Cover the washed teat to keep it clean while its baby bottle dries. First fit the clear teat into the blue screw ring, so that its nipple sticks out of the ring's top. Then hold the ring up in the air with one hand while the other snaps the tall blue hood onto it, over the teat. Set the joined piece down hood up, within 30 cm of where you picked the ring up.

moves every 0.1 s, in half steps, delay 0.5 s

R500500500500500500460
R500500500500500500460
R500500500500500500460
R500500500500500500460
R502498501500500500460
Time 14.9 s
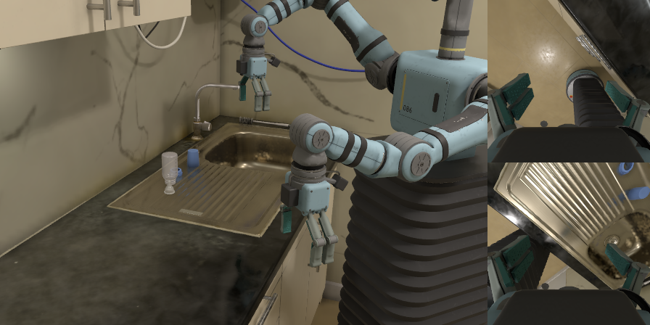C521 R511599622500600500458500591120e562518645 L534629467500600500458500591120e586590491

R503498499500500500460
R501500498500500500468
R500500500
hold
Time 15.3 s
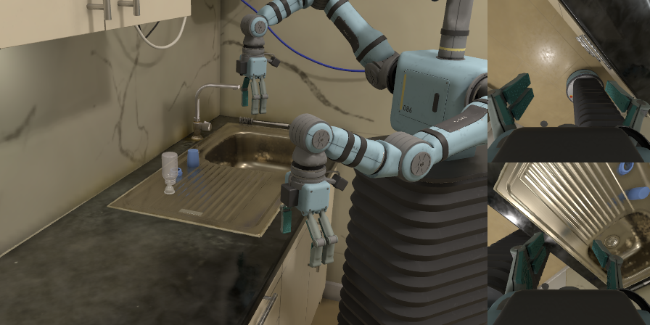C521 R511599622500600500458500591059e561518645 L533629467500600500458500591120e586590491

hold
hold
R499498502
R491494511500500504500
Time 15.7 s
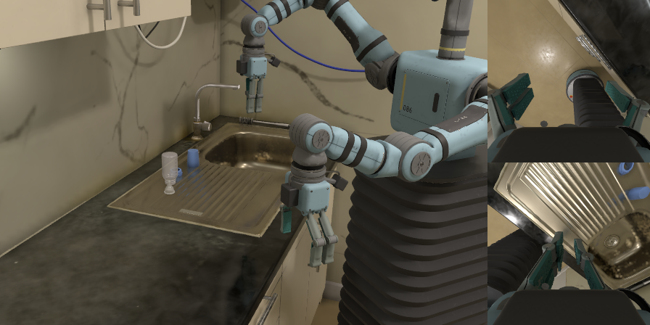C521 R511599622500600500458500591020e561518645 L533629467500600500458500591120e586590491

R480488528499502511500
R466480548497504517500
R455474567498506524500
R444472588498510531500
R438472605498514536500
R436480618499518538500
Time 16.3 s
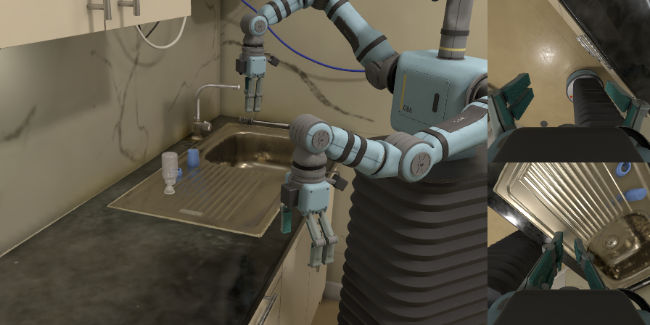C521 R509598624497600499459499591020e562519648 L533629467500600500458500591120e586590490

R436492627499524538500
R437508628500530537500
R437528623499534534500
R440548606498536531500
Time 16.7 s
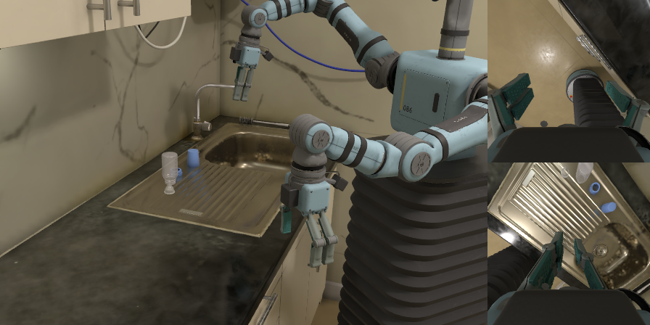C521 R498592642476597496465495594020e568529664 L533629467500600500458500591120e586590490

R441566584497538526500e477650508
R441580552498538520500
R438588520497536514500
R438584483497532510500
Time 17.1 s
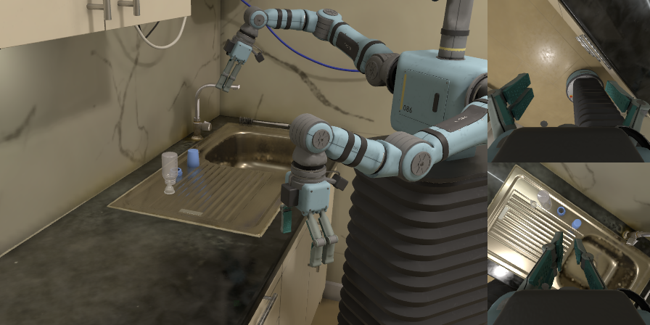C521 R485594668452588499485493599020e571552679 L534629467500600500458500591120e586590490

R439576454499528506500
R443560434501522503500
R449546419501516503500
R458528416501512503500
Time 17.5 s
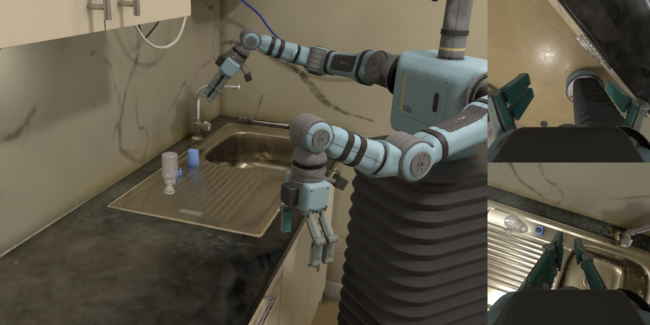C521 R472612680441581508513499599020e564581676 L534629467500600500458500591120e586590490

R466514421502508501500
R474506432
R482502451502502501500
R489500471
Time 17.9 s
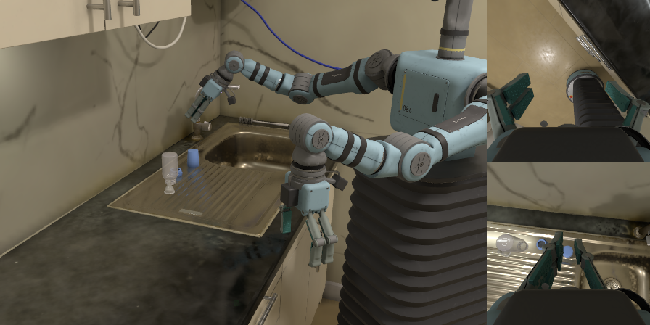C521 R461623668442580515526501597020e552597658 L533629467500600500458500591120e586590491

R495498488
hold
hold
hold
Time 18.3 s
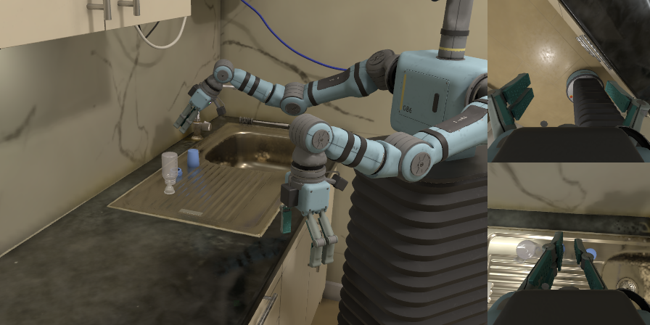C521 R456626654443580517529500596020e545600644 L533629467500600500458500591120e586590491

hold
R501508498e500510500 L501508498e500510500
R501524498e500524500 L500524500e500524500
R500542500e501540498 L502542501e500540500
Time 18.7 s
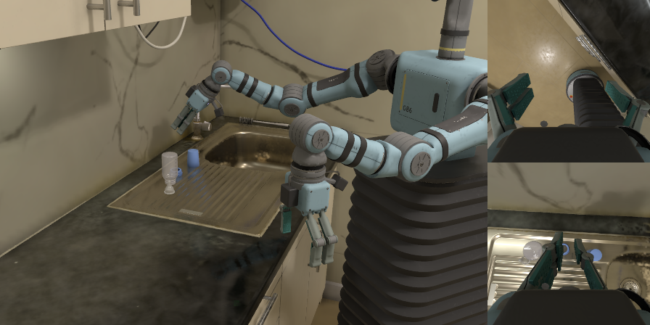C521 R455625652443580518530500596020e544600643 L533629467500600500458500591120e586590491

R499550502e503546499 L500550500e502548501
R500552500e503548499 L500552500e502550501
R502546501e500546500 L500546500e500544500
R502542501e500544500 L500542500e500544500
R502540501e498544499 L500540500e500542500
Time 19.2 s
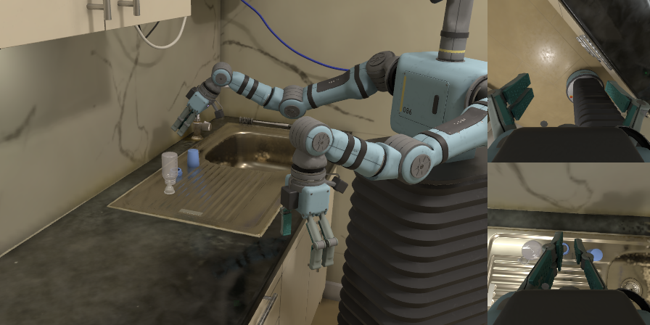C521 R455629652443580518530500596020e545604643 L534632467500600500458500591120e586594491

R501540498e499544497 L500540500e500542500
R501534498e498542499 L500534500e498540499
R500520500e497528498 L500520500e498526499
hold
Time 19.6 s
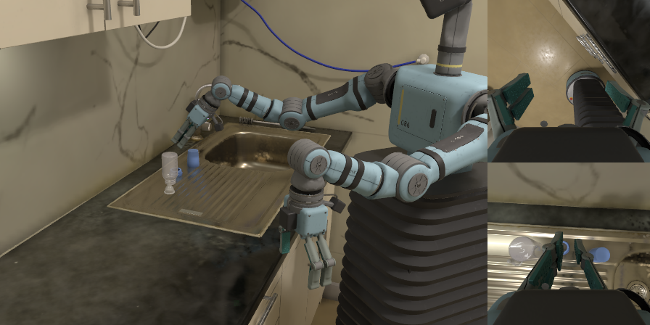C521 R455640652443580518530500596020e545614643 L533643467500600500458500591120e586604491

hold
hold
hold
hold
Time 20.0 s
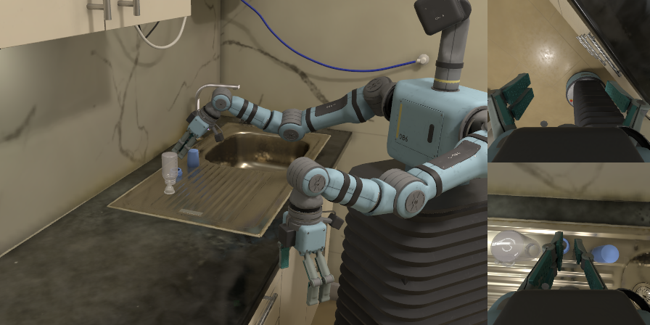C521 R455648652443580518530500596020e545623643 L533651467500600500458500591120e586612491

R496510500
R491518500500502500500
R487528502
R485534503
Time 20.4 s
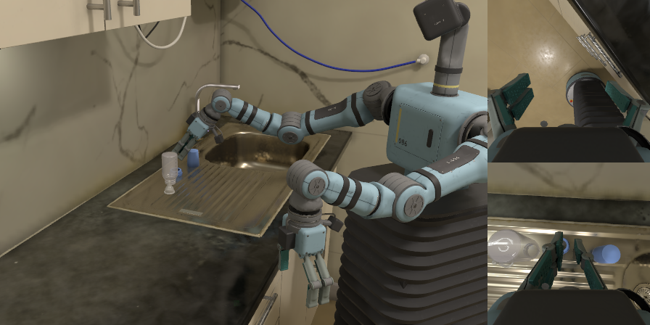C521 R455648652443580518530500596020e544623643 L533651467500600500458500591120e586612491

R485534503
R489526503
R495518502
R497512501
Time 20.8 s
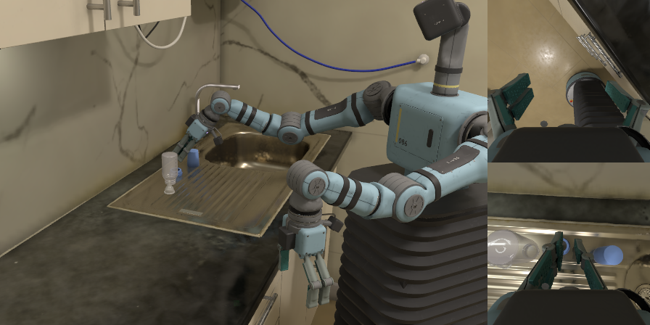C521 R454650653443580518530500595020e544622641 L533651467500600500458500591120e586612491

R500506504
R503502511
R507500516
R507500520
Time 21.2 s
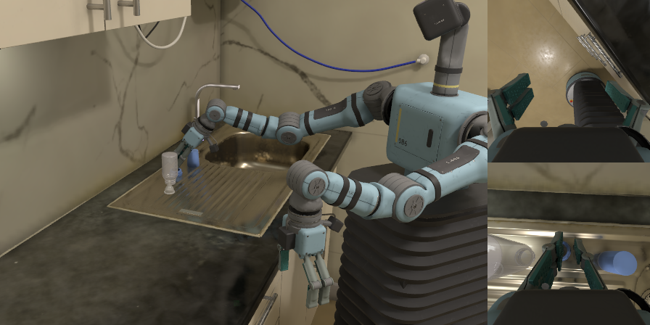C521 R451657653443580518530500595020e543622639 L533651467500600500458500591120e586612491

R507500520
R506500515
R503496506 L500500500
R500488500
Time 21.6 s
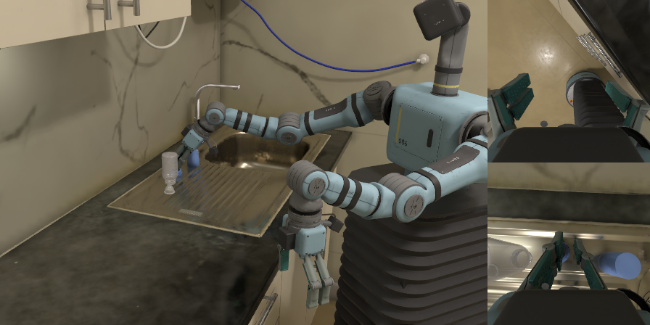C521 R451658655443580518530500595020e543622640 L533651467500600500458500591120e586612491

R501480494500498500500
R506476490500494500500
R513476482500486500500
R521480475500480500500
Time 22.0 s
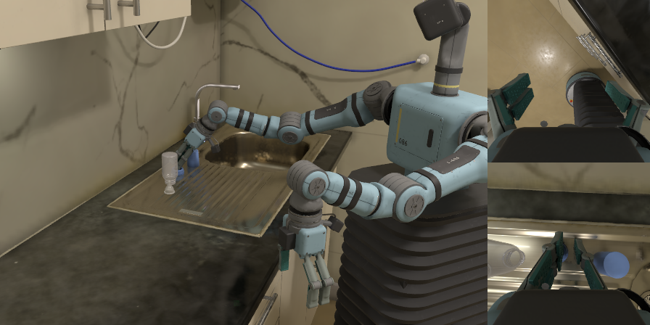C521 R452658658443580518530500595020e544622643 L534651467500600500458500591120e586612491

R520484477500482500500
R514490483500486500534
R507496488498490499500
hold
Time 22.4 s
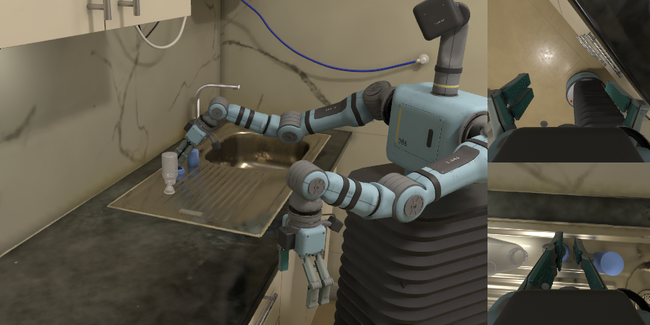C521 R453654656442580516527500596020e545623644 L533651467500600500458500591120e586612491

hold
hold
hold
hold
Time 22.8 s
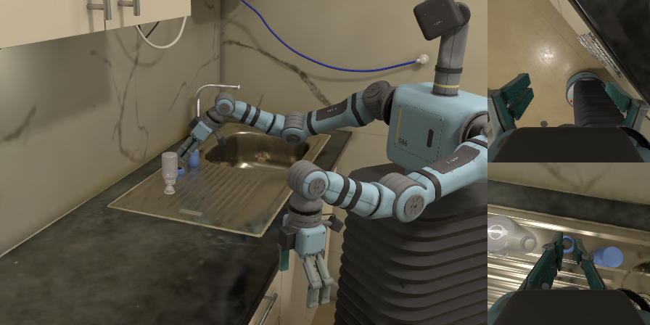C521 R456651652440579510516500599023e548624648 L534651467500600500458500591120e586612491

hold
hold
hold
R498508499
R496516500
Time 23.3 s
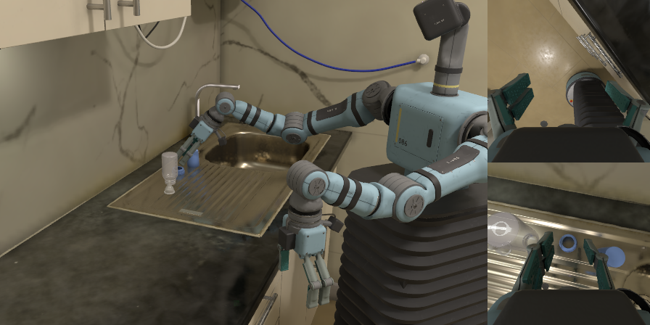C521 R456651652440580509515500599054e548624648 L533651467500600500458500591120e586612490

R490526501
R487532502
R487532499
R488526500
R493518501
R496512500
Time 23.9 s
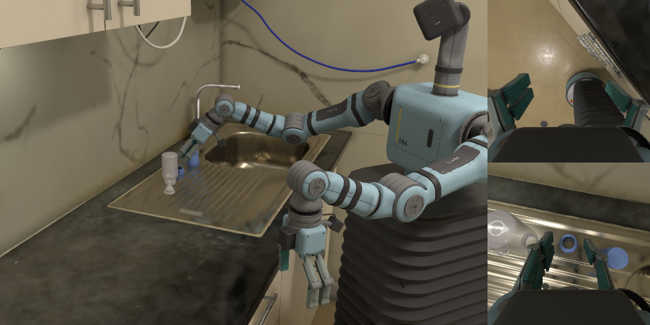C521 R455654652441580509515500599054e547625647 L534651467500600500458500591120e586612491

hold
hold
R500500500502500501474
hold
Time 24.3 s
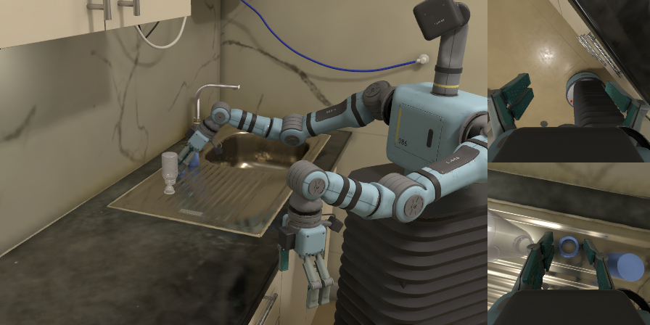C521 R453660652441580509515500599054e546625644 L533651467500600500458500591120e586612491

hold
hold
hold
hold
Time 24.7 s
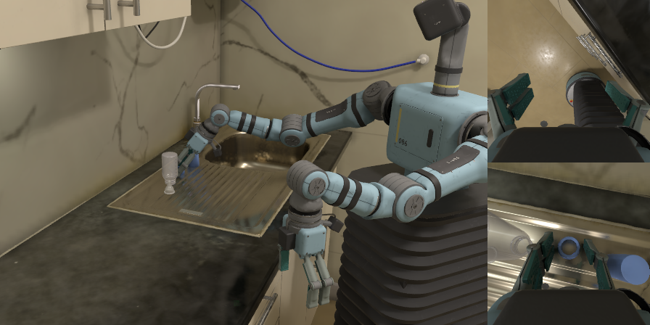C521 R452661652440580509515500599053e546625644 L533651467500600500458500591120e586612491

hold
R502494501
R504488500
R512478495498502499500
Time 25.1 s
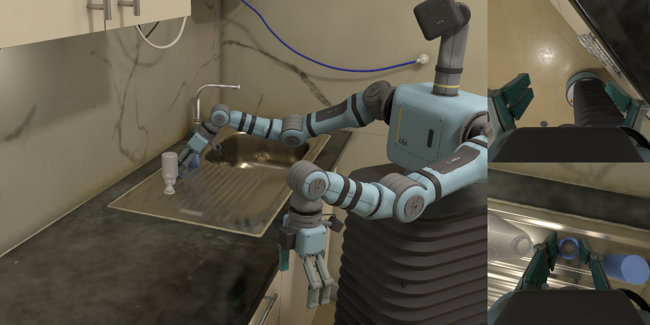C521 R452660652440580509515500599039e546625644 L534651467500600500458500591120e586612491

R521470487498504499500
R537468475500508500500
R549470466501510498500
R558476455499512497500
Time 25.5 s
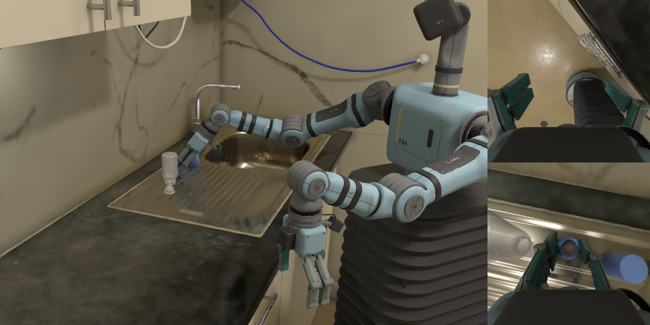C521 R453659652440580509515500599039e546625644 L533651467500600500458500591120e586612491

R556480446497514496500
R540486437499518497500
R516490431499520497500
R490492421498520499500
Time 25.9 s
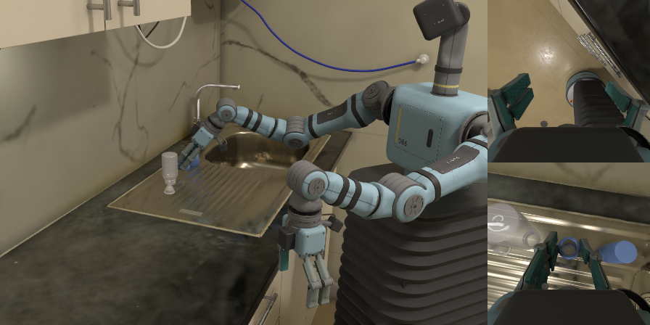C521 R460653647440579513520499598039e550629648 L534651467500600500458500591120e586612491

R471492413498520499500
R462490417498520499500
R458488424499520502500
R453490441501520503500
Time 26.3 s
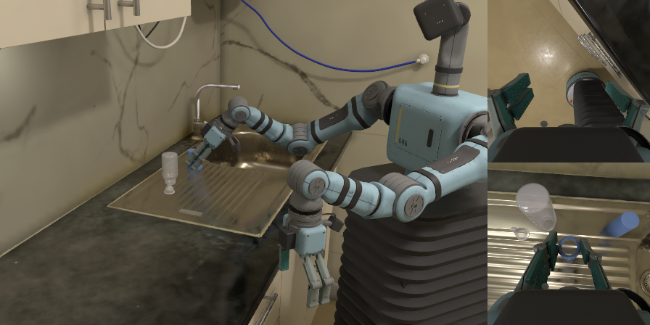C521 R469649635443580519532500595039e551634640 L534651467500600500458500591120e586612491

R453492462503516504500
R459494479501512503500
R466496490500510504500
R478496494498508503500
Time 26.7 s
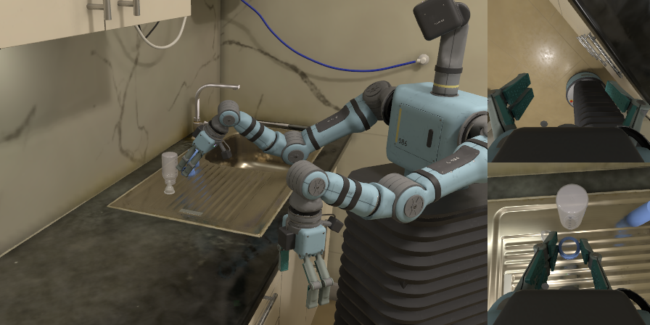C521 R461648618448581527546500589039e543630617 L533651467500600500458500591120e586612491

R488496498
R494496499
hold
hold
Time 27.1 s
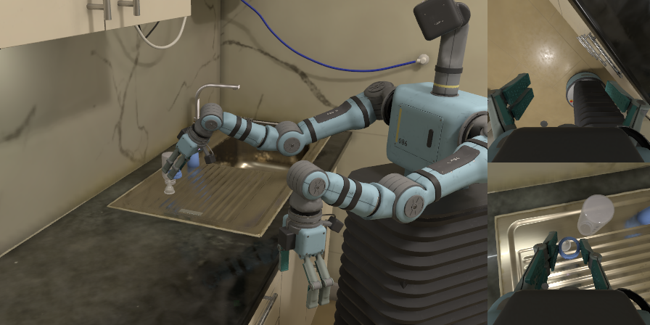C521 R453648613451580534555499583039e538617606 L533651467500600500458500591120e586612491

R500500500
hold
hold
hold
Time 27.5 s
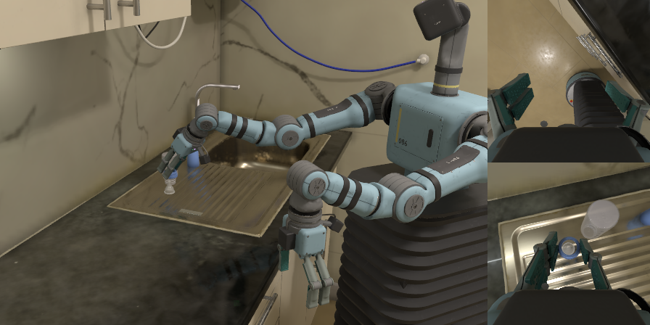C521 R451647613450580534557500582039e537614606 L533651467500600500458500591120e586612491

R500506500
R497514501
R497526501
R497534501
R498540499
R498538499
R500532500
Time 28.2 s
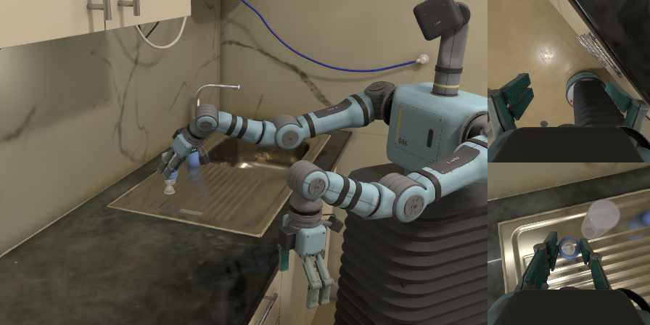C521 R450649613451580534557500582039e537614606 L534651467500600500458500591120e586612491

R502526501500500500500
R503516499
R501508498
hold
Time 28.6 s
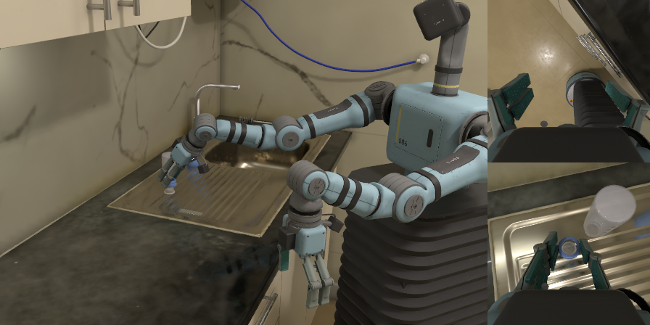C521 R450656613451580534557500582039e537616605 L533651467500600500458500591120e586612491

R500502500500500500510
hold
hold
hold
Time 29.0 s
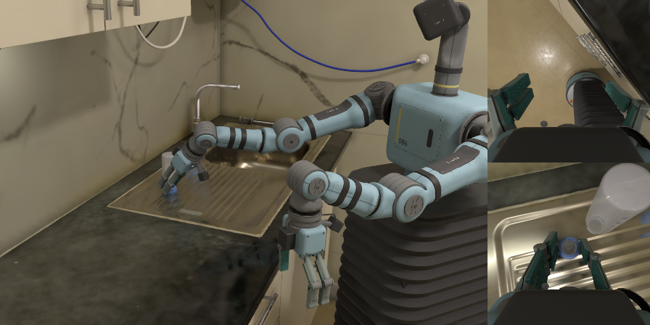C521 R450660613451580534557500582039e537617605 L534651467500600500458500591120e586612491

hold
hold
R500488500
R500480500
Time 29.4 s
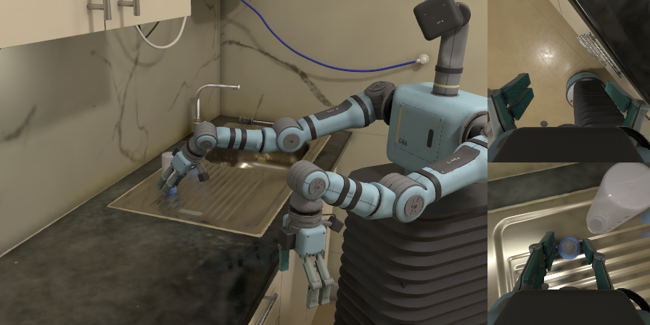C521 R450661613451580534557500582049e537617605 L533651467500600500458500591120e586612491

R502476501
R501478503
hold
R502496501
hold
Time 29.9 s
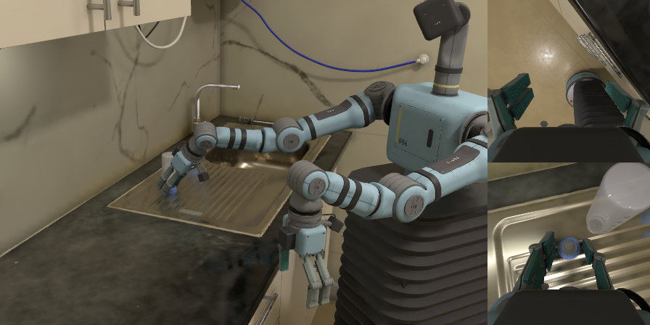C521 R450659613451580534557500582049e537616605 L533651467500600500458500591120e586612491

R500500500500500500481
hold
hold
hold
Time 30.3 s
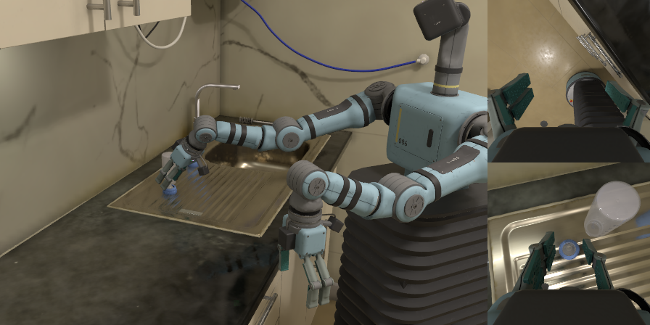C521 R450656613451580534557500582049e537616606 L534651467500600500458500591120e586612491

hold
hold
R500498500
R499496502500500500478
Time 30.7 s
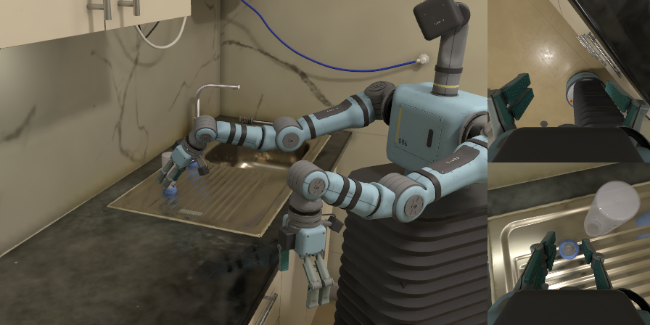C521 R450656613451580534557500582032e537616606 L533651467500600500458500591120e586612491

hold
hold
hold
hold
hold
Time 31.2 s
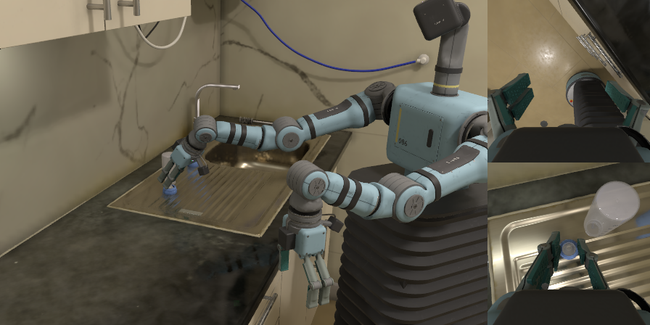C521 R450655613451580534557500582030e537616606 L533651467500600500458500591120e586612491

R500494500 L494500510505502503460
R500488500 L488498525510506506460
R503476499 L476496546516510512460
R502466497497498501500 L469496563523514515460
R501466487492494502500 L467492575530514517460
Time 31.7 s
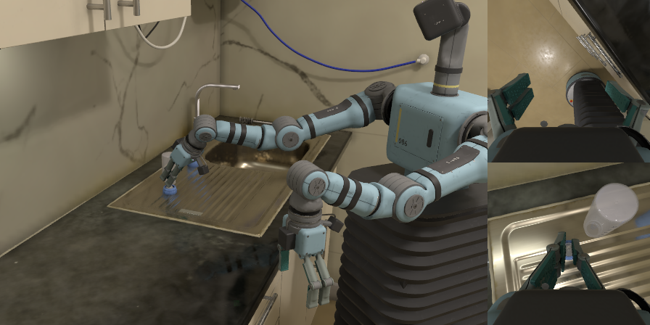C521 R450655613451580534557500582009e537615606 L533651467500600500459500591120e586612491

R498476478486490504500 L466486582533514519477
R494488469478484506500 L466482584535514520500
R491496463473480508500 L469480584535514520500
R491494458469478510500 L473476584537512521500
